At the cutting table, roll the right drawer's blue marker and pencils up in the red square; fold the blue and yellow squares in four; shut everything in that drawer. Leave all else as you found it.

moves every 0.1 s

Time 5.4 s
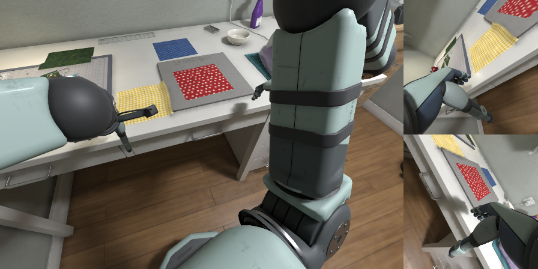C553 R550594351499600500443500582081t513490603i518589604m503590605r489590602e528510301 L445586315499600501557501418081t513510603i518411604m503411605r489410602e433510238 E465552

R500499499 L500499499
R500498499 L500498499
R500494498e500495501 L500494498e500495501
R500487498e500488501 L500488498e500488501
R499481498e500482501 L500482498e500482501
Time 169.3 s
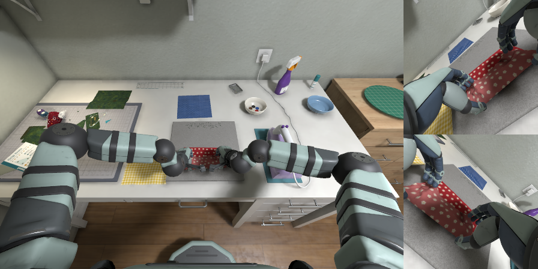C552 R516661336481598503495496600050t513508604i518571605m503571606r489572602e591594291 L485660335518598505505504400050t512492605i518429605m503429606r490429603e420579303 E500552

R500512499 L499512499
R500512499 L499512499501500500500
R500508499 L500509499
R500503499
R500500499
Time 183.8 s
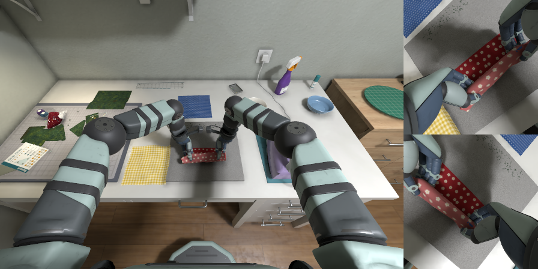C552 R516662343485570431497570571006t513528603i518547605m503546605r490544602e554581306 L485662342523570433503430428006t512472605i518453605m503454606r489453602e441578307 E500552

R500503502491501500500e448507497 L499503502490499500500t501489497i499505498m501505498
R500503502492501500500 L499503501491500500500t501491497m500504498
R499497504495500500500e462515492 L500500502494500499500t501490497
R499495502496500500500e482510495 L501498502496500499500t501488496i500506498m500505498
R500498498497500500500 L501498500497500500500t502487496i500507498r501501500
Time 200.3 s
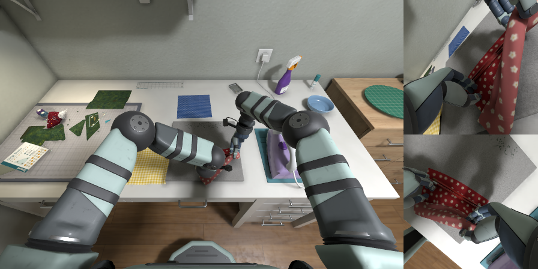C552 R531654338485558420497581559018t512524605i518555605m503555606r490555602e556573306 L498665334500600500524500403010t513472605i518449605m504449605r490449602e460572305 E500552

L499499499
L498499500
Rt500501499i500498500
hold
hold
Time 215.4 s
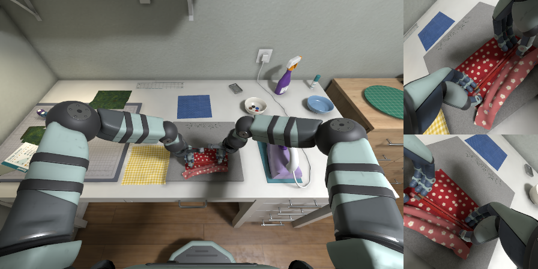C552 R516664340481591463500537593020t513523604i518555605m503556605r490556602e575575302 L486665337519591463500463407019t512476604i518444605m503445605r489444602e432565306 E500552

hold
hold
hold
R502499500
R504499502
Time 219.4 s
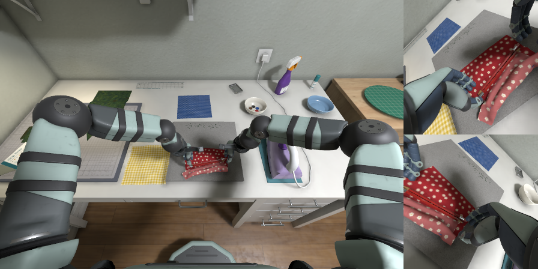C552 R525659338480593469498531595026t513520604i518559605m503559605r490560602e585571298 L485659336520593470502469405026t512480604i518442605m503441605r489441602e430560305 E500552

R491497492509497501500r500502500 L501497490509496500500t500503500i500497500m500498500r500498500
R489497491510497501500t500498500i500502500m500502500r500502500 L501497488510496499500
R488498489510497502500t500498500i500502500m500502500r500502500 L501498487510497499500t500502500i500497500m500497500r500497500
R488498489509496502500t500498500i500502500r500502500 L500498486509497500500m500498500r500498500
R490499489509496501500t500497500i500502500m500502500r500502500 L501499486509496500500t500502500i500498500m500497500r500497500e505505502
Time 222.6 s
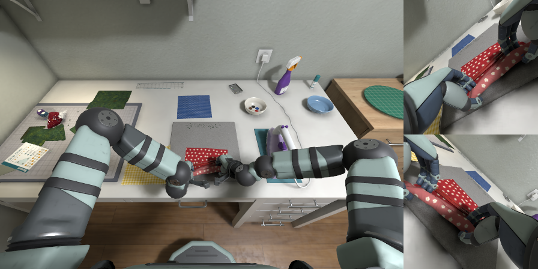C552 R516666330476597505485492599026t512520604i518558605m503558605r489558602e591582294 L487666325521597512515509401025t513480604i518442605m503442605r489441602e442570307 E500552

Ri500496500m500495500r500495500 Lt500497500m500505500r500505500
Rt500503500i500495500m500495500r500495500 Lt500496500i500505500m500505500r500505500
Rt500503500m500495500r500495500 Lt500496500i500505500m500505500r500505500
Rt500504500i500495500m500494500r500495500 Lt500496500i500505500m500505500r500505500
Rt500505500i500495500m500494499r500495500 Lt500496500i500506500m500505500r500505500
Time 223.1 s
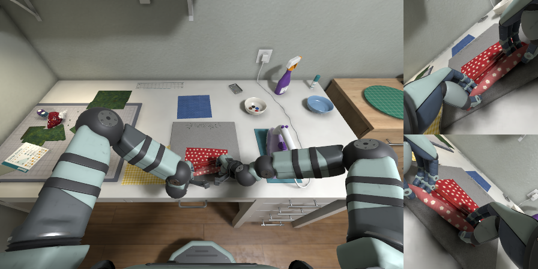C552 R516666330476597505485492599020t512520605i518553605m503553606r489551602e591582294 L487666325521597512515509401015t513477605i518447606m503449606r489449602e442570307 E500552

Rt500501500i500494500m500493499r500495500 Lt500495500i500507500m500506500r500505500
R500500499i500493500m500492499r500495500 Lt500499499i499508499m500506499r500505500
Ri500493499r500494500 Li499504499m500506500r500505500
Ri500492499m500492499r500494500 Lt500498499m500506499r500505500
Ri500492498m500497498r500494500 Lt500497500m500506500r500506500
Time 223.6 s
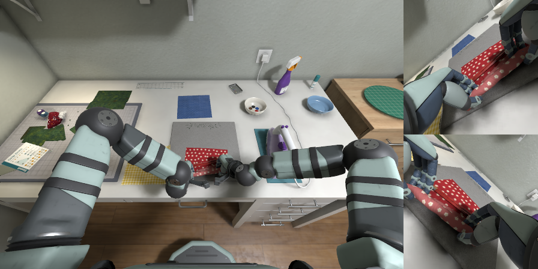C552 R516666330476597505485491599019t512516605i518547606m503548607r489543603e591582294 L487666325521597512515509401012t513478605i518450607m503457606r489456602e442570307 E500552

Ri500492498 Li500506498m500501499r500505500
Rt500508499i499495499m501497499 Lt501491499i500509498m500501499
Rt501513498i499494498m501495499 Lt501489497i500510497m501502498
Rt501518496i498491496m501494498
Rt502521496i499489496m500493497 Lt501488497i499511497r500501500
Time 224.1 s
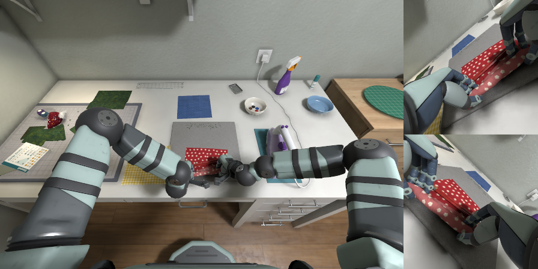C552 R516666330476597505485492599017t512516605i518546606m504546606r489539603e591582294 L487666325521597512515509402010t513477605i519450607m504460604r489461602e442570307 E500552

Lt500487497i498513497m500502500
Li498513496
Ri498488496m501493497 Lt500487496
Rt501520495 Lt501485496i499515495m500503499
Rm501492497 Lt501484496
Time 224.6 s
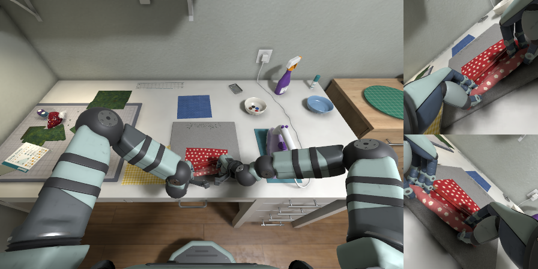C552 R516666330476597505485492599016t512517605i517546606m503546606r489539602e591582294 L487666325521597512515509402008t513476605i518449607m504461605r489462602e442570307 E500552

hold
Lt501484496i498516495m500502499
Rt502521495i500488496 Lt501484495m500502499
Li498517494
Lt501484495i499518494
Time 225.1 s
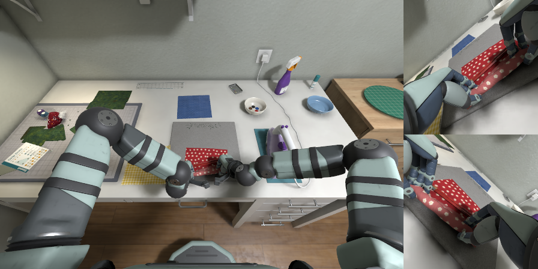C552 R516666330476597505485492599016t512517605i518545606m503546606r489539602e591582294 L487666325521597512515509402006t513475605i517449608m503464604r489462602e442570307 E500552

hold
hold
Rm500492497
hold
hold
hold
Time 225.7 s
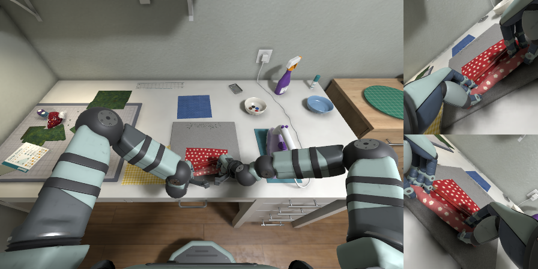C552 R516666330476597505485491599015t512517605i518545606m503545607r489539602e591582294 L487666326521597512515509402006t513475605i518449608m503464604r489462602e442570307 E500552

Ri499488495
hold
hold
hold
hold
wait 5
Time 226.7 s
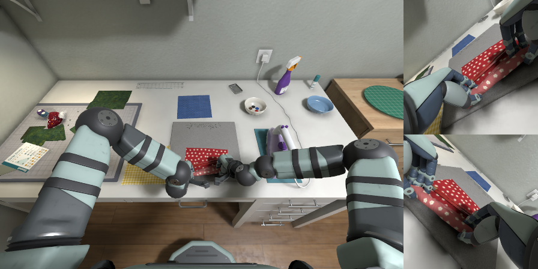C552 R516666330476597505485491599015t512517605i518546606m503545607r489539602e591582294 L487666325521597512515509402006t514475605i518448608m504464604r489462602e442570307 E500552

R499499499499500499500 L500499499499500499500
R499497499497500499500 L500497499498500499500
R499494500496500500500 L500495500496500499500
R499492501495500500500 L500493501495501499500
R499492502494500499500 L500492501494501499500
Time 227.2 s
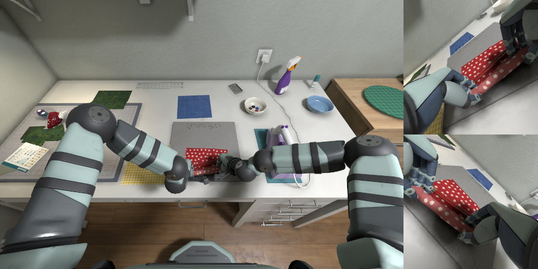C552 R516664330477597498485498599015t512517605i518546606m502544607r489539602e590580295 L487664326522597505515502401006t513475605i518448608m504464604r489462602e439567307 E500552

R499492502494501498500 L500493501494501499500
R499494502493501499500e495495504 L500494502493501499500
R499496502493501499500e494496504 L499495502493501499500
R499496503493501499500e494497504 L500495503493501498500
R499496504493501499500e493495505 L500496504493501499500
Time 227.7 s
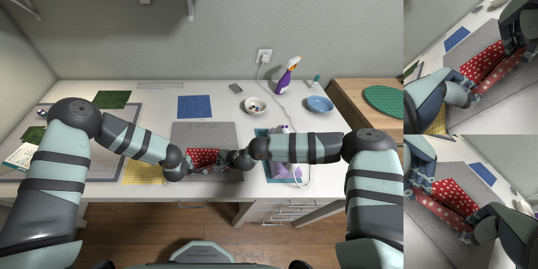C552 R516662331479597486487511599015t511517605i518545606m502545607r489539602e588577297 L487662327524597492514489402006t513475605i518448608m504464604r489462602e434563306 E500552

R499497504493501499500 L500497505494501499500
R499497505493501499500 L500497505494502499500
R500498505493501499500 L500497506493502499500
R500498506493501499500 L500497506493501499500
R499498506493501499500 L500498507493501499500
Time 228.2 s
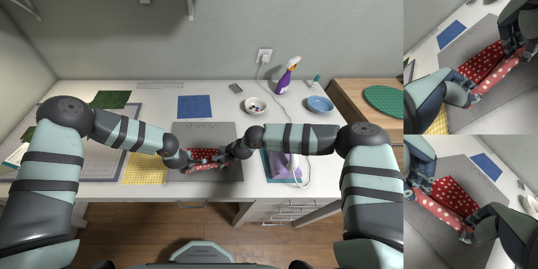C552 R516661334481595474489524596015t511517605i518545606m502545607r489539602e584574299 L487660330525595480511476404006t514475605i518448608m504464604r489462602e431561305 E500552

R499498507493501499500 L500498508493501499500
R499499508494501499500 L500499509493501499500
R500500510494501500500 L500499510494502499500
R500500512493502500500 L500500513494502499500
R500500514493502499500 L500500516494502499500
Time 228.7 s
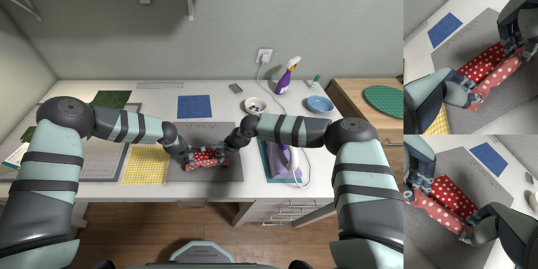C552 R516661339481591464491535593015t511517605i518545606m502545607r489539603e578573301 L487660335525591469509465407006t514475605i518448608m504464604r489462602e430561305 E500552

R499501515494502499500 L500501517494502499500
R499502514496502500500 L500501516495502499500
R500503511500502500500 L501502513500502500500
R501504509505501500500 L501504510505502500500
R501505507507501500500 L501505507507501500500
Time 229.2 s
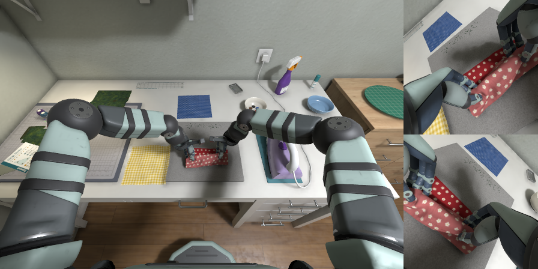C553 R516663347480591463494537593015t511517605i518545606m502545607r489539603e573574303 L487662344525590465505463407006t514475605i518448608m504464604r489462602e433563306 E500552

R500505505507501500500 L500505504507501500500
R500504502507501500500 L500505502508501500500
R500503500507500501500 L500504500508500500500
R500503498507500501500 L500503499507500500500
R500502498506500500500 L500501499506500500500
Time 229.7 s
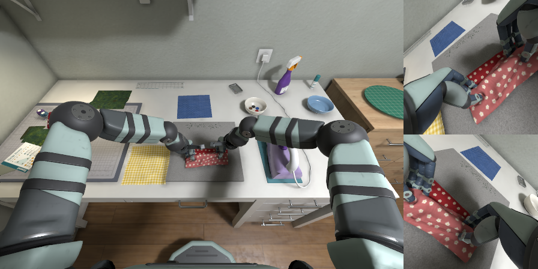C552 R516665348479594475495525597015t511517605i518545606m502545607r489539603e576576302 L487665345524594477505475403006t514475605i518448608m504464604r489462602e433565306 E500552

R499501498505500500500 L500501499505500501500
R499500499504500500500
L500500498502500500500
hold
hold
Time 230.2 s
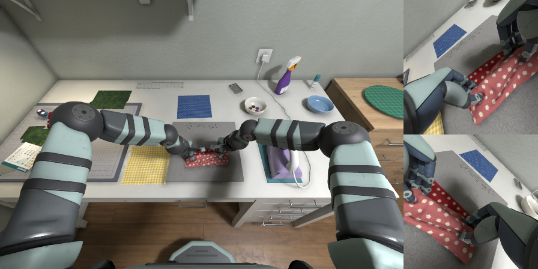C552 R516665348479596479495520598015t511517605i518545606m502545607r489539603e577576302 L487665345524595481505480402006t514475605i518448608m504464604r489462602e433565306 E500552

hold
hold
hold
hold
hold
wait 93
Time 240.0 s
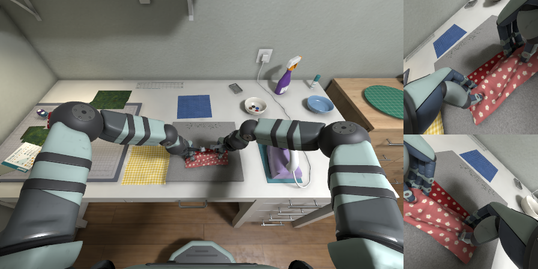C552 R516665348479595479495521598015t511517605i518545606m502545607r489539603e577576302 L487665345524595481505480402006t514475605i518448608m504464604r489462602e433565306 E500552

hold
hold
hold
hold
hold
hold
Rt503521495
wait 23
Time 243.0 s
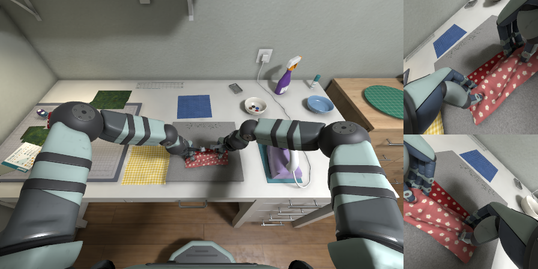C552 R516665348479595479495521598015t511518605i518545606m502545607r489539603e577576302 L487665345524595481505480402006t514475605i518448608m504464604r489462602e433565306 E500552

hold
R500499498e502505499 L500500498
R500500496500501500500e502505499 L500500497500501500500
R500500494 L500500495
R500500493500501500500 L500499495500502500500
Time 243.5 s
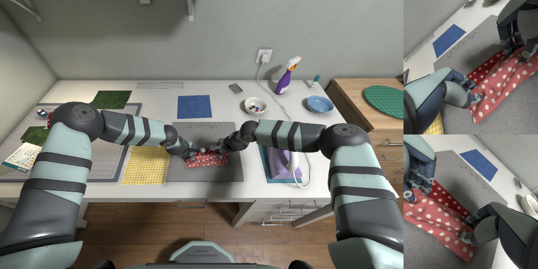C552 R516666347479595479496521598015t511518605i518545606m502545607r489539603e578578301 L487665345523595481505479402006t514475605i518448608m504464604r489462602e433565306 E500552

R500499493500502500500 L500499494
R499499492 L500499494500502500500e495503499
R499499492500502500500 L500499494e495503499
R499500492 L500500493500502499500e498502500
R500500492500502500500 L500500493e499500500
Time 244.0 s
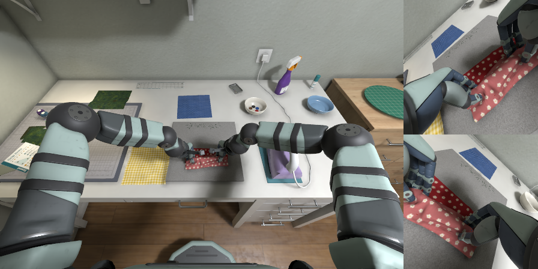C552 R516665344478595480498521598015t511518605i518545606m502545607r489539603e579577301 L487665342523595480502479402006t514475605i518448608m504464604r489462602e431565306 E500552

R500500491 L500499494500502500500e499501500
R500499492500501500500 L500499494500502500500
R500500493500501500500 L500500494500502500500
R500499495 L500499496
R499500495500501500500 L500499497
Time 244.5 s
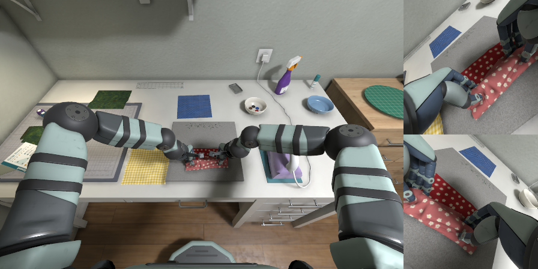C552 R517665340478595480501521598015t511518605i518545606m502544607r489539603e581577300 L487665340522595479499479402006t514475605i518448608m504464604r489462602e430565305 E500552

hold
hold
hold
hold
hold
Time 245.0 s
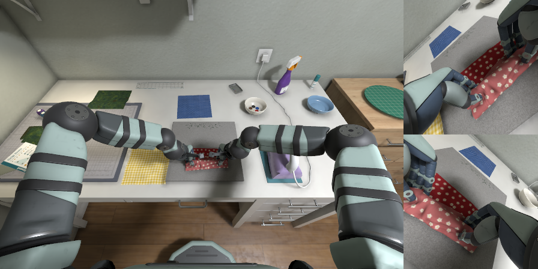C552 R516665340477595480501521598015t511518605i518545606m502544607r489539603e581577300 L487665339522595479499479402006t514475605i518448608m504464604r489462602e430565305 E500552

hold
hold
hold
hold
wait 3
R500499499 L500499498500501500500
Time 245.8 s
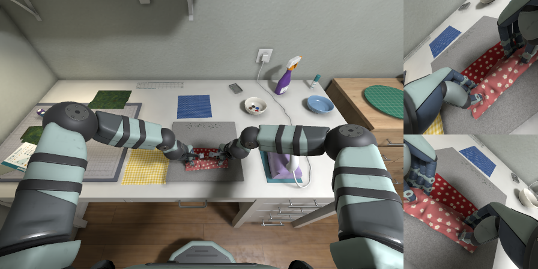C552 R516665340477595480501521598015t511518605i518545606m502544607r489539603e581577300 L487665339522595479499479402006t514475605i518448608m504464604r489462602e430565305 E500552

R500498498499500500500 L500498498499501500500
R500497498497500500500 L500497498497500500500
R500497499496500500500 L500497499497500500500
R499497499496500500500 L500497499496500500500
R499496499496500500500 L500496499496500500500
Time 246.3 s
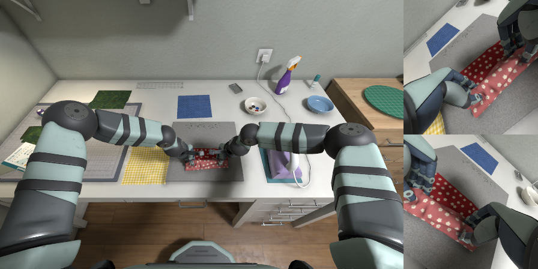C552 R516664339477594475501526596015t511518605i518545606m502544607r489539603e580577300 L487664339522594474499473404006t514475605i518448608m504464604r489462602e430564305 E500552

R500496499496501500500 L500496499496500500500
R500497499496501500500 L500496498496501500500
R500497498495500500500 L500497498496501500500
R499497499495500500500 L500497499496500500500
R499497499496500500500 L500497499495500500500
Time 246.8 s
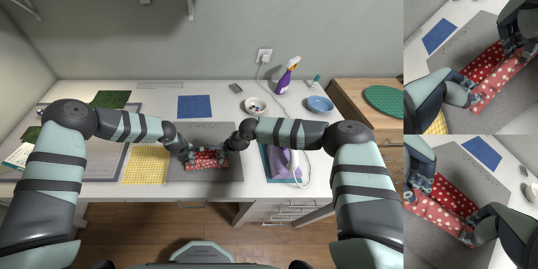C552 R516663339477592468502534594015t511518605i518545606m502544607r489539603e578575301 L487663339522592467499467406006t514475605i518448608m504464604r489462602e431563305 E500552

R499497499496500500500 L500497499495500499500
R500497499496500500500 L500497499496500499500
R500497499495500500500 L500497499496500500500
R500498499495500500500 L500497498496501500500
R499498499496500500500 L500497499496501500500
